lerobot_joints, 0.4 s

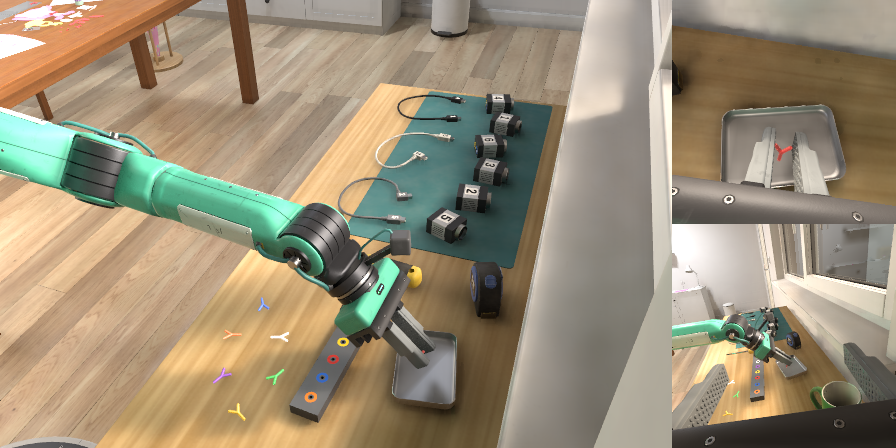R joints -26 43 57 117 -60 61 -51, 428 -523 275, 81 58 -7, 58 -81 5, 110. L joints 63 -17 -65 45 -138 47 9, 738 -285 35, 47 -52 -71, -74 -67 0, 17. Torso joints 591. Camera 460 -724 647, 28 74 -61, 92 -39 -5
{"right_j1.pos": -25.6, "right_j2.pos": 43.5, "right_j3.pos": 57.4, "right_j4.pos": 117.1, "right_j5.pos": -60.2, "right_j6.pos": 61.5, "right_j7.pos": -50.8, "right_grip.pos": 100, "left_j1.pos": 62.7, "left_j2.pos": -16.6, "left_j3.pos": -65.1, "left_j4.pos": 44.7, "left_j5.pos": -137.9, "left_j6.pos": 47.4, "left_j7.pos": 9.1, "left_grip.pos": 15, "t1.pos": 590.9}

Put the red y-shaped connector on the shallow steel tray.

{"right_j1.pos": -25.6, "right_j2.pos": 43.5, "right_j3.pos": 57.4, "right_j4.pos": 117.2, "right_j5.pos": -60.2, "right_j6.pos": 61.4, "right_j7.pos": -50.8, "right_grip.pos": 100, "left_j1.pos": 63.5, "left_j2.pos": -20.3, "left_j3.pos": -64.6, "left_j4.pos": 36.3, "left_j5.pos": -136.0, "left_j6.pos": 43.1, "left_j7.pos": 5.2, "left_grip.pos": 13, "t1.pos": 590.8}
